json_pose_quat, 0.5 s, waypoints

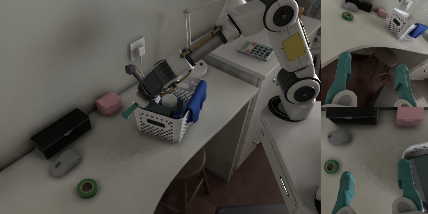R 573 -179 947, 54 -23 -81, -42 -91 -2, 72. L 418 264 890, 41 -87 -27, -87 -47 17, 72. Camera 514 505 1572, -3 -73 -68, -100 5 0
{"right": {"position": [0.573, -0.179, 0.947], "rotation": [0.055, 0.928, -0.207, 0.305], "gripper": 0.072}, "left": {"position": [0.418, 0.264, 0.890], "rotation": [0.366, 0.710, -0.365, 0.479], "gripper": 0.072}}

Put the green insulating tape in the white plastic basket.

{"right": {"position": [0.668, -0.047, 0.842], "rotation": [-0.024, 0.940, 0.051, 0.336]}, "left": {"rotation": [0.366, 0.709, -0.365, 0.479]}}
